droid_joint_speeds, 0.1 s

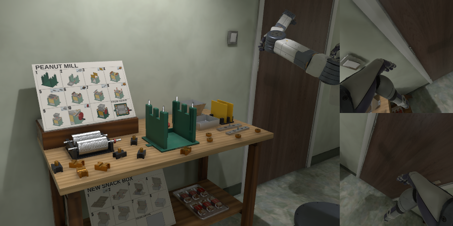R joints -28 83 73 112 90 -98 16, 390 -484 1119, 0 0 -100, 100 0 0, 96, tips 15 -12 123, 21 106 124, 4 106 125, -13 107 122, -28 104 102. L joints 109 2 -72 64 66 -97 58, 622 -55 1172, 0 0 -100, -100 0 0, 96, tips 15 12 123, 21 -106 124, 4 -106 125, -13 -107 122, -28 -104 102. Torso joints 611. Base. Camera -563 1494 1261, 80 -53 -28, -54 -84 1

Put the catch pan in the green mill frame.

[0.00, 0.02, 0.01, 0.03, 0.01, -0.01, 0.04, 0.00, 0.000, 0.000, 0.000, 0.000, 0.000, 0.000, 0.000, 0.000, 0.000, 0.000, 0.000, 0.000, 0.000, 0.000, 0.000, -0.01, 0.04, 0.01, 0.04, 0.01, 0.00, 0.01, 0.00, 0.000, 0.000, 0.000, 0.000, 0.000, 0.000, 0.000, 0.000, 0.000, 0.000, 0.000, 0.000, 0.000, 0.000, 0.000, 0.000, 0.000, 0.033, 0.00]
